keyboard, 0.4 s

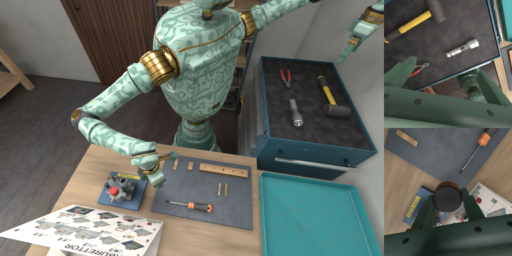R -139 686 265, 2 100 0, 58 -1 -81, 46. L 596 391 648, 0 100 0, -75 0 -66, 110. Base. Camera 867, 0 80 60, 100 0 0

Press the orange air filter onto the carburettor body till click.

R> a96 r4 w16 x2
